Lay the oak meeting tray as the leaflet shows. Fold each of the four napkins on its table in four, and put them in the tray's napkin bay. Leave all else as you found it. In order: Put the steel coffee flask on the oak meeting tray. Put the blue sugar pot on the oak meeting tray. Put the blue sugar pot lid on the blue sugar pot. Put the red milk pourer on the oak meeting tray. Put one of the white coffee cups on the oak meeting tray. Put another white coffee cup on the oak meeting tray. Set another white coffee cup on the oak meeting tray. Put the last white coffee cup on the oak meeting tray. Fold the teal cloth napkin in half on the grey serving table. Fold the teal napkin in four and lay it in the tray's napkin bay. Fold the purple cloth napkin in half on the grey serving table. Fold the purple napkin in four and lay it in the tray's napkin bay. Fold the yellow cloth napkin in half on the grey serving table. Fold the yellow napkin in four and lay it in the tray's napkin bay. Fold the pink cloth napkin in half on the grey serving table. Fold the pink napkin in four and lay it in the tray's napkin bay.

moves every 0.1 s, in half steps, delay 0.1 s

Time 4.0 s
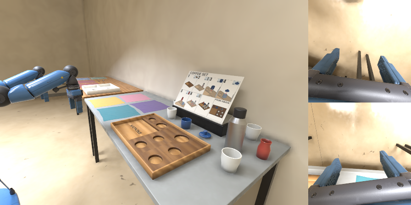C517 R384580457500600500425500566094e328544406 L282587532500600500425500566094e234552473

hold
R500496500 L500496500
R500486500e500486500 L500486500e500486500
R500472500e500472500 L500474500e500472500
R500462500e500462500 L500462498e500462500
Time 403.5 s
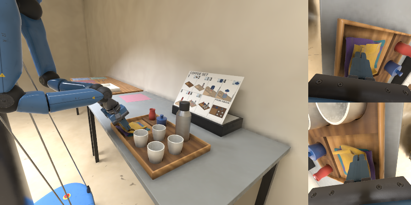C517 R469593426541587528429549450002e386531357 L454593447541587528571450550002e354532455

hold
hold
L500500502
hold
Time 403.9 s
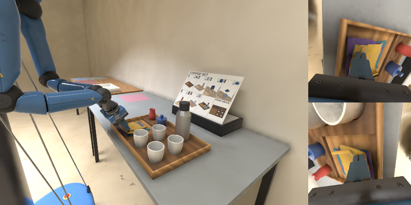C517 R468594425541587528430550449002e385531356 L454594446542586529570450550002e354532455

hold
R500500500500498500520 L500498500500500500520
hold
hold
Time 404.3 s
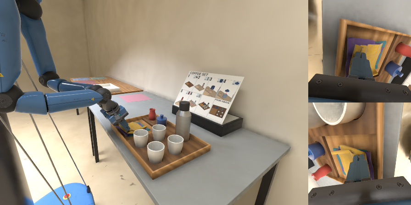C517 R468594425540587529430550449002e385531356 L454594446541586529570450550002e354532455

L500500500
hold
hold
hold
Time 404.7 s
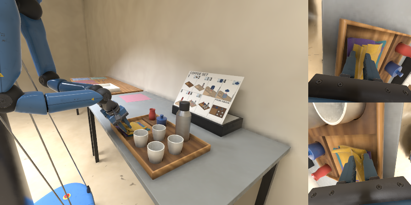C517 R468594425540587529430550449022e385531356 L454594446542586529570450550022e354532455

hold
R495492497 L495492497
R491484494 L489484494
R484474491 L483476489
R481468488500500500503 L481470488500500500503
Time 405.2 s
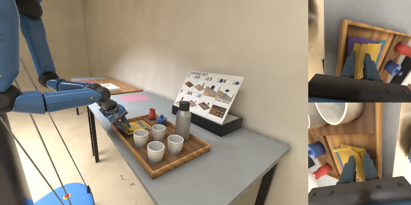C517 R467591424540587529430550449022e384531355 L452591446542586529570450550022e353532455

R483464489498500502500 L480464492498500502500
R489460496497500505508 L484458499497500507508
R499452504492500510500 L492452512494500511500
R510446510487502517506 L500446527489500517509
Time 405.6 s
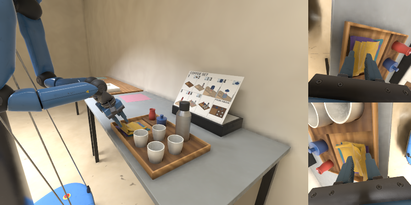C517 R464583423538588527429547448030e382530353 L448583444539588527572453551030e350532456

R520440516484502522500 L504440538486500519500
R525438519483500524504 L506438546484500522504
R534444515483502524500 L506446556483502526500
R541454512483504524500 L510456563483504526500
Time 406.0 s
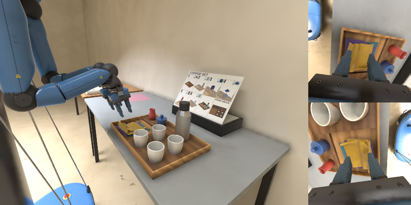C517 R468570426523596516422528444040e394533364 L449570453525596517578470555040e356532456

R545468509485504524500 L512468565485504524500
R546478504486504521500 L511478563486504521500
R539486502487504517500 L510486555489502517500
R531490500489504515500 L508490545493502514500
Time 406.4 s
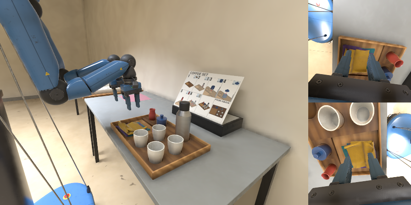C517 R479563428506600503417507445040e415530380 L452563469507600503583493555040e371528461

R522492499492502510500 L503492534494502511500
R516494499497502505500 L503494524495502507500
hold
R500500500500500500500
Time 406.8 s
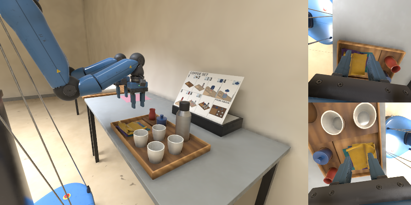C517 R483562427500600500416500446040e420529383 L453562474501600500584499554040e376526464

hold
L500498500
hold
hold
R498506502500500498497 L503508495502500498497
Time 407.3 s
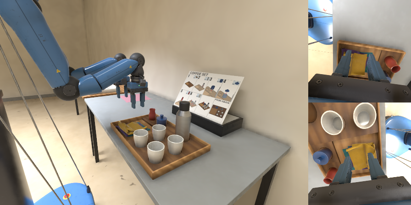C517 R482562428500600500416500446040e421529384 L453562474501600500584499554040e376526464

R497514503502500498492 L505518487503500497491
R493524504505500495500 L509528478505500495500
R491534504506500491482 L514536470506500491485
R489546504508500488500 L516546462506500489500
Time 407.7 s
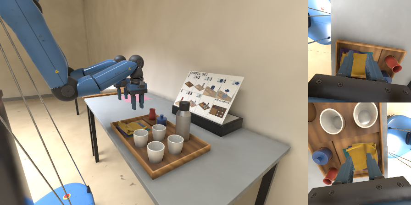C517 R482565428503600501416503446032e418529382 L454566472503600502584496554031e375526463

R487556505509500486491 L521552453507500486490
R485560507509500486500 L524560450509500484500
R486560509509500486495 L524562450509500484495
R487554507509500486500 L521554455509500486500
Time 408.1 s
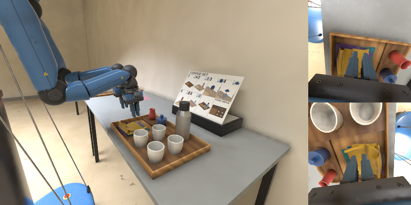C517 R479579430514599508417516447007e408532375 L459579461515599509583483553006e371528458

R489548504508500488500 L516546462508500488500
R490540502505500493500 L508538472504500491500
R489534498503500495500 L500534482
R489530496 L496532489
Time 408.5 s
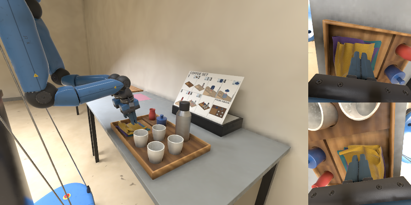C517 R477588431521597512418524447006e403533372 L462588453522597514582474552006e370528455

R489528494 L492530491
R488526492 L488526492502500498500
R486522491502500498500 L486522493
R483514489 L484514491502500498500
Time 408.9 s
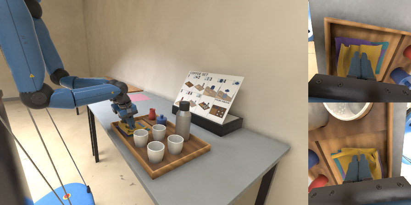C517 R474595430522597513419525448006e401533370 L461595451523596514581473552006e369528455

R483506489503500497500 L483506487502500498500
R483502487503500497500 L481502488501500496500
R483502487501500496500 L483502489501500496500
R481502490501500496500 L481502490503500497500
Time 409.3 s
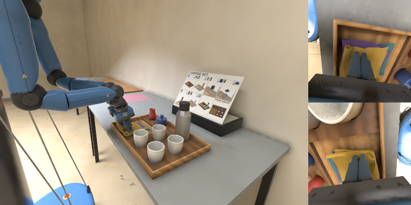C517 R471597427524596515419528448006e396533366 L457597449525596515581471552006e364530455

R483502489 L483502489
R483504489 L483504489500500498500
R486504491502500500500 L486506491
R486504491 L486504491
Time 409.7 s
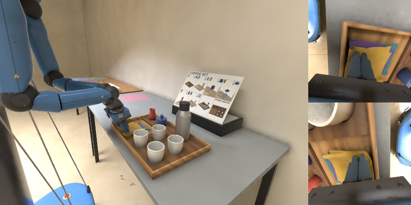C517 R467598425526595516420530448006e393532362 L453598447527595516580469551006e360531455

R488504492 L488504492
R493504495 L493504495
hold
hold
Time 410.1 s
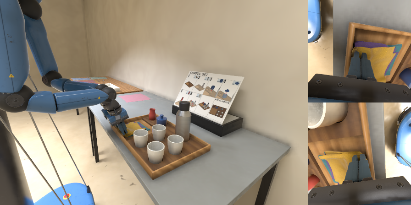C517 R464598423526595516420531449006e390532360 L451599445527595516580469551006e358531455

hold
R500490500 L500490500
R500480500 L498480500
R500474500500500500497 L498474500
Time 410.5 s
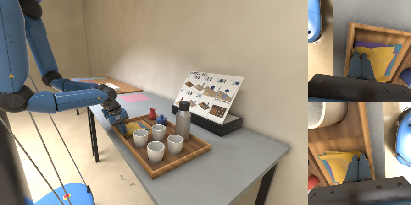C517 R464598423526595516420531448006e390532360 L451598445527595516580469551006e358531455

R500470502 L500470502
R503468503 L503468505
R505468505498500500510 L502468510500500502507
R510466508497500503512 L502466520
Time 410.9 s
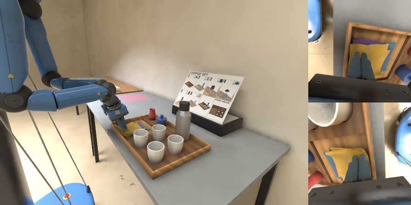C517 R464592423526595516420531449001e390532360 L451592446527595516580469551006e357531455

R515462513497500505523 L504462530499500504517
R520454518497500505500 L503454540495500505500
R525448521495500507533 L505446550495500505514
R527444523495500507500 L504446558495500507500
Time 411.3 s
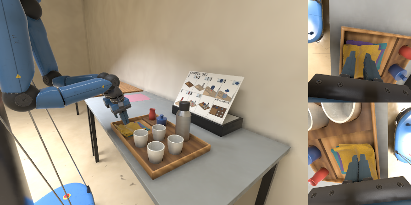C517 R468583426523596514419527448013e395533364 L451583452524596515581472552023e358531456

R528444525495500507515 L507444562496500509505
R529446529495500507500 L508446564497500507500
R530448535495500507500 L506448568497500507500
R529452539495500507500 L506452574495500507500
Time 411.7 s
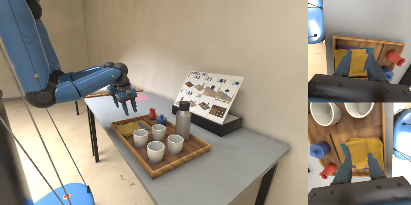C517 R474571432518598511418521447039e405532374 L453571465519597511582478552039e363530459

R530456543497500505500 L507454578497500507500
R527460541497500505500 L506460574497500507500
R524464538497500505500 L504464569497500507500
R521470532497500505500 L504470556
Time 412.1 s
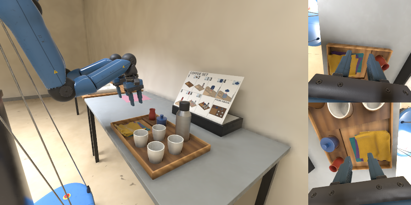C517 R480561440514599508417516446039e417529385 L454561482514599508583484553039e371528464

R518474525 L503476544498498502500
R512480518498500502500 L503482532498498502500
R508488510 L501486522
R503494505 L501492512
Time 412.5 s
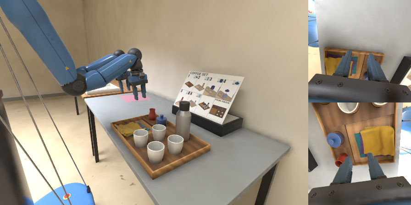C517 R484555447511599506417512446039e424526392 L455556492511599506583487554039e376525469

hold
L500500498
hold
hold
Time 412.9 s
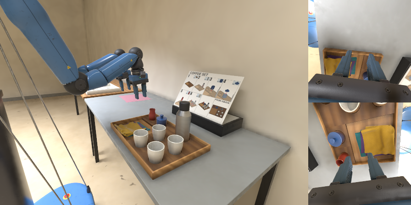C517 R485554447511599506417512446039e425525393 L455555494511599507583487554039e377525469

hold
R502498508 L500496508500502502500
R501494516498500502500 L502494520
R500490531498502502500 L503490532498500502500
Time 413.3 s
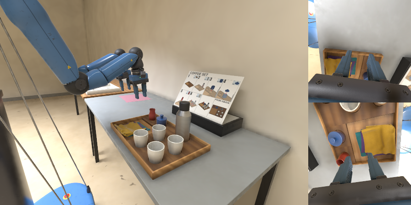C517 R485554449510599505416511446039e426525394 L455554496511599507584487553039e378524470

R501488543498502502500 L503486544497502503500
R502484557499502504500 L506482558497502503500
R502480567497502505500 L507480570498502502500
R501476580497502505500 L507476582499502504500
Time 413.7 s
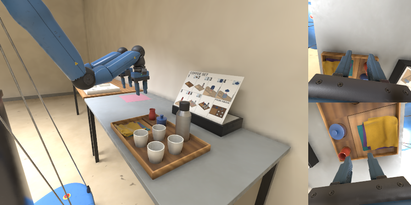C517 R485551461507600504415508447039e431519403 L456550508509600504585490552039e383521477

R502474587497504505500 L507474591497504507500
R503472589497504505500 L508472592497504507500
R503472589499502504500 L510472592497502505500
R501476582499502504500 L508474584497502505500
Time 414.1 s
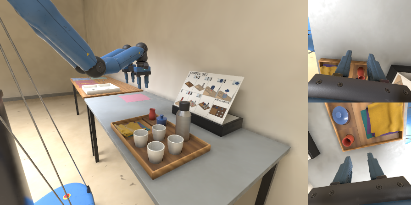C517 R486546478504600501414504449039e436510415 L458545526504600502586495550039e389515485

R501478571499504504500 L506478574
R500480557 L505480560500502502500
R501484545498502502500 L504484546500502502500
R501488533 L503488534500502502500
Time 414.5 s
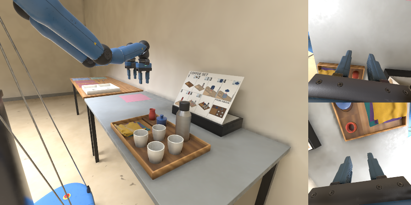C517 R486541493501600500413501451039e440497427 L460541541502600500587498549039e395505496

R501490522 L501492524
R500496510 L500494510
L500498502500500500500
hold
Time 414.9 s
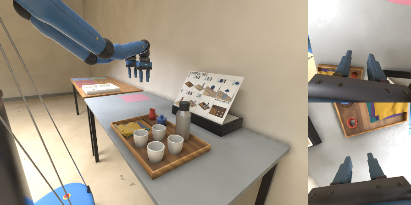C517 R487540497500600499413500451039e442490432 L460540546501600500588499548039e397501500

hold
B500501500
B502505500
B505512500
